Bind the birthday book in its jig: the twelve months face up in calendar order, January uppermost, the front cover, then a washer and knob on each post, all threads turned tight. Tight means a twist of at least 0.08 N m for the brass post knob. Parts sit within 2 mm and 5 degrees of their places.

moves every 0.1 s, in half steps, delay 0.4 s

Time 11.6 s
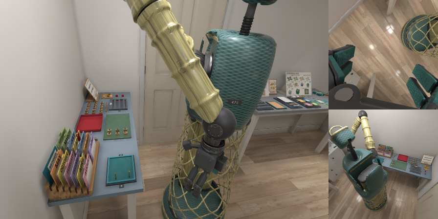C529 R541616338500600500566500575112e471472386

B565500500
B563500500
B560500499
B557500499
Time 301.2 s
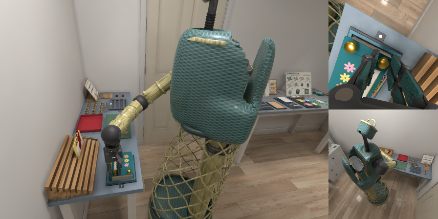C529 R452678399500600500409500459028e470640517

R500500500500450500500e473470508
R500498500500420500500e461456510
R502500500500398500500e453444510
R500498500500390500500e453436510
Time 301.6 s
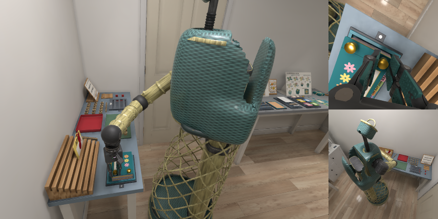C529 R453678399500600500409500459024e470640516

R500498500500390500500e456436507
R500498500500390500500e462440504
R500498500500390498500e465442501
R500498498500390498500e467442499
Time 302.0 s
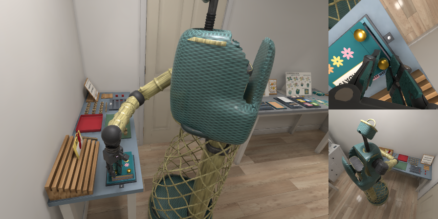C529 R453678399500600500445500417024e462631518

R500500500500392500500e471444498
R500498500500392500500e475448497
R500498500500392500500e477450497
R500500500500396498500e478452494
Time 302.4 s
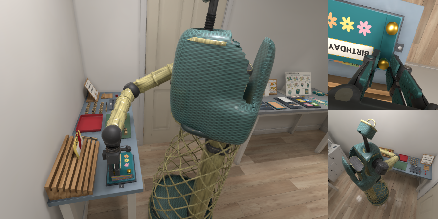C529 R453678399500600500525500403024e454617519

R500498500500396498500e482454493
R500498500500396500500e484456493
R502498500500396500500e485458489
R500500500500396500500e486458491
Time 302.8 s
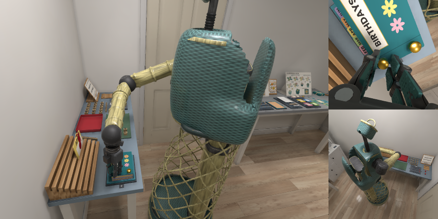C529 R453678399499600500588501453024e448605518

R500500500500396500500e488460492
R500500500500396500500e490462492
R500498498500394500500e490462492
R500500500500396498500e492466489
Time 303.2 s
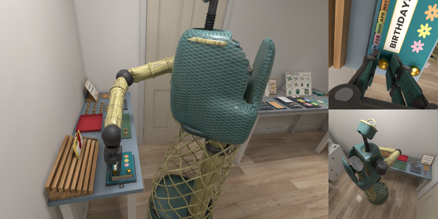C529 R453678399500600501596500529024e444596516

R500498500500396498500e493468493
R500498500500396500500e494468489
R502500500498396500500e494470491
R502500500500394500500e496472489
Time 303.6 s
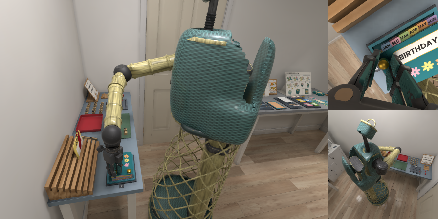C529 R453678399500600501546500589024e442587514

R500498500500396500500e496478493
R500500500500414500500e502514510
R500500500500436500476e504526511
R500500502500464500500
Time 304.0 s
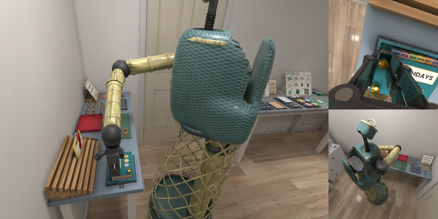C529 R453678399500600500469500595024e440580512

R500500500500488500500
R500500500500498500500
R500500500500504500500
R500500500500528500500e501510506
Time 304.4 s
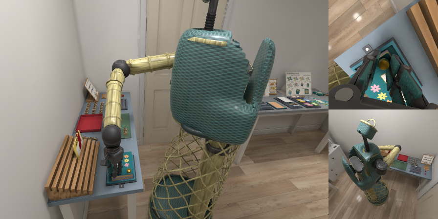C529 R453678399500600500418500557022e440580512

R500500500500558500500e504522507
R500500500500582500500e506528507
R500500500500596500500e506528509
R500500500500602500500e508534509
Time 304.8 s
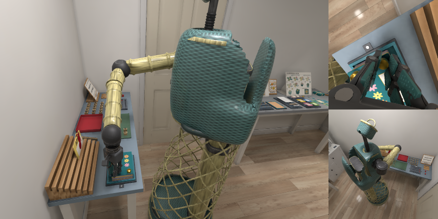C529 R453678399500600500415500553018e440580512

R500500500500604500500e508534511
R500500500500604500500e510536510
R500500500500604500500e512540510
R500500500500602500500e512542510
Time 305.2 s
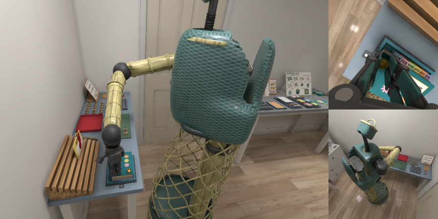C529 R453678399500600500457500590018e441585514

R500500500500602500500e514544509
R500500500500604500500e514540509
R500500500500606500500e518546509
R500500500500608500500e520550508
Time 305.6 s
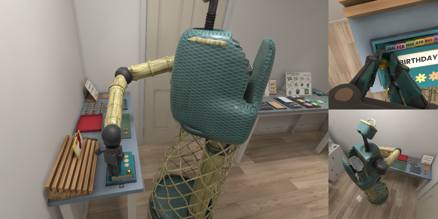C529 R453678399500600500534500594018e443594516

R500500500500606500500e522548506
R500500500500608500500e524550505
R500500500500610500500e527554505
R500500500500608500500e529556504
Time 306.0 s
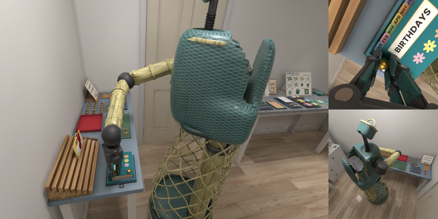C529 R453678399500600500591500542018e447603518

R500500500500606500500e533556501
R500500500500608500500e535558499
R498500500500610500500e538560498
R498500500500612500500e544562495
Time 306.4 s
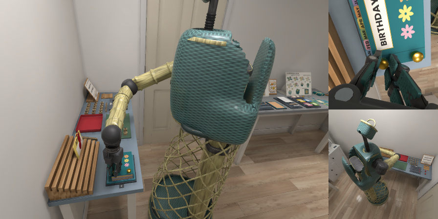C529 R453678399500600500592500462018e452615519

R498500500500612500500e549562492
R498502500500614500500e553564489
R498502502500614502500e554562485
R498502502500612502500e558560482
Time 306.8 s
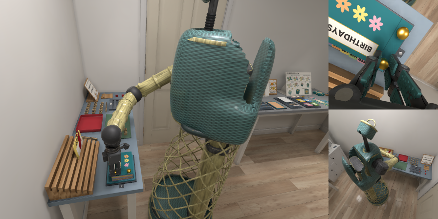C529 R453678399500600500534500406018e460627519

R498502502500596500500e531532492
R498502502500574500500e489490506
R498502502500544500500e476476511
hold
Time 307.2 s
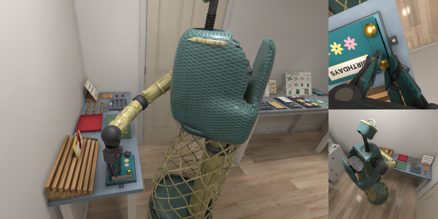C529 R453678398500600500451500413018e471641516

hold
R498502502500498502510
R498502502500498500506
R500500500500498500500
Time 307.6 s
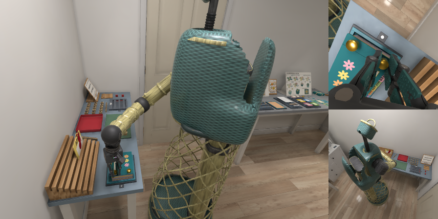C529 R453678398501600500412500453018e473643515

R502498498500478500500
R502498498500446500500e469468508
R500500500500418500500e459454510
R500500500500398500500e453442511
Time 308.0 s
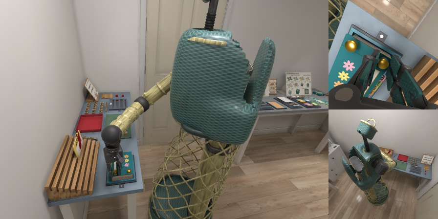C529 R452678399500600500411500453024e472643516

R500498498500390500500e451436510
R500498498500386500500e453436510
R502498500500388498500e458438506
R502498500500390498500e462440504
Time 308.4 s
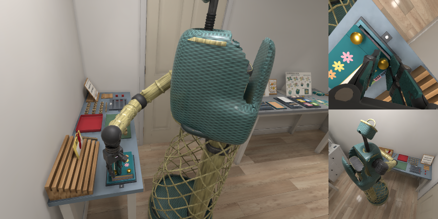C529 R453678399500600500434500425024e467636517

R500498500500392498500e466442503
R500498500500392500500e469446500
R500498500500394500500e473446497
R502500500500392498500e475448497
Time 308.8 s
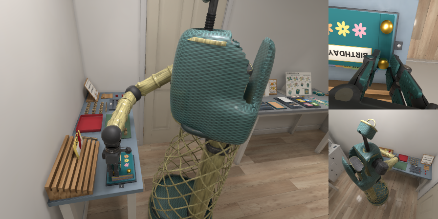C529 R453678399500600501512501401024e457622519

R500500500500392498500e477448498
R500500500500392500500e480452494
R500498498500394500500e482452491
R500498498500396500500e484456493
